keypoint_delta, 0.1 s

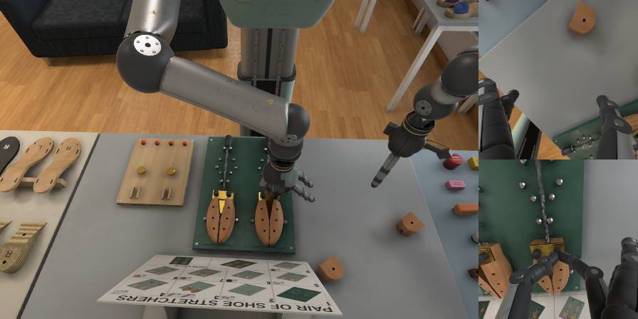R 92 713 375, 0 100 0, 100 0 -5, 0, tips 0 -8 145, 23 97 134, 0 7 146, -23 96 134. L 393 640 418, 0 100 0, -65 0 -76, 126, tips 0 73 145, 23 -98 133, 0 -72 147, -23 -103 129. Base. Camera 775, -2 82 57, 100 2 0

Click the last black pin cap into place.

R497479499478500502522500500t500484500i500506495m500515501r500504497 L513508480529501499469501502t500490500i500496496m500510500r500500500 B500500500
